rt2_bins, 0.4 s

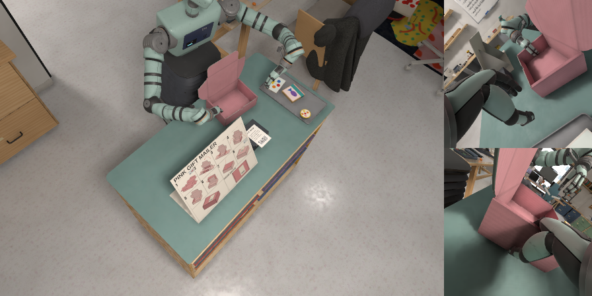R 502 -155 838, -22 15 -96, 5 99 15, 6, tips 14 36 103, 18 53 105, 3 56 104. L 575 149 964, -8 -8 -99, -21 98 -6, 44, tips 12 -11 104, 18 -67 105, 4 -67 105. Base. Camera 1219 -732 2239, -34 31 -89, 60 80 5

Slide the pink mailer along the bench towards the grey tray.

0 128 128 131 118 129 144 218 127 122 130 128 134 129 128 132 129 128 128 128 128 128 128 117 128 128 128 128 128 128 128 128 128 128 128 128
